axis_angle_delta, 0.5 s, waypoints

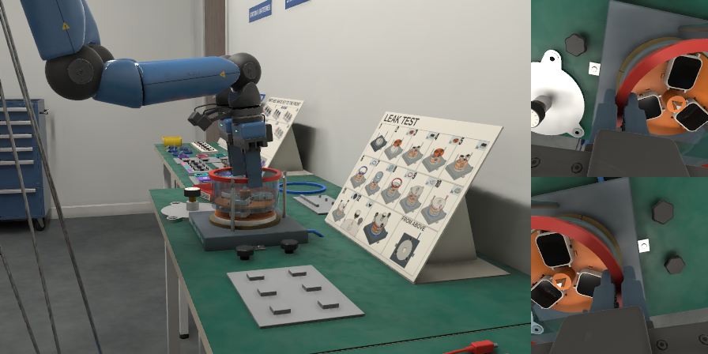R 501 -150 132, 10 -3 -99, -4 -100 3, 11. L 506 -1 133, 11 2 -99, -3 -100 -3, 11. Base. Camera 174 -1214 342, 31 93 -18, 95 -31 1

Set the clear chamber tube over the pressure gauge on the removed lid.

right position: -0.1 0.0 9.0; rotation: -0.99 -0.07 0.14 0.6; gripper: 0.0
left position: -0.1 0.0 9.0; rotation: 0.83 0.19 0.53 0.8; gripper: 0.0
base: 0.0 0.0 0.0
